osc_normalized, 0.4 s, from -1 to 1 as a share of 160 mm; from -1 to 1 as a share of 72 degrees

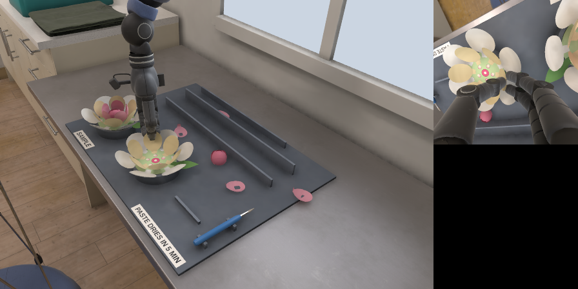R 455 -343 86, -11 -15 -98, 68 71 -19, 0, tips 0 -10 177, 15 9 178, -15 9 178. Base. Camera -132 -900 634, 69 41 -60, 53 -85 3

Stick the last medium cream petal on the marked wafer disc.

[-0.004, -0.001, -0.012, 0.000, 0.000, 0.000, 1.00, 0.000, 0.000, 0.000, 0.000, 0.000, 0.000, 0.000, 0.000, 0.000, 0.000, 0.000, 0.000]
